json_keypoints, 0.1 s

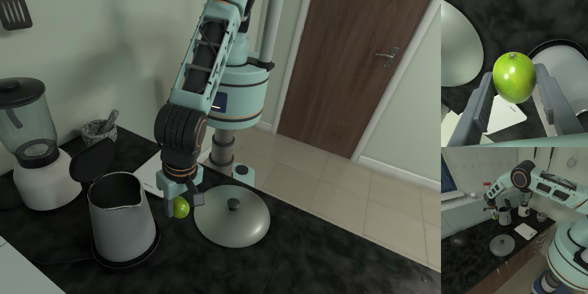R 689 242 186, 0 -5 -100, 96 -30 1, 42. Camera 991 485 662, -72 -36 -60, -50 86 8
{"arm": {"points": [689.8, 248.5, 306.3, 659.9, 251.5, 186.1, 718.8, 233.2, 186.8]}}

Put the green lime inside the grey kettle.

{"arm": {"points": [705.8, 214.3, 362.7, 680.7, 206.6, 243.1, 729.1, 198.6, 243.5]}}
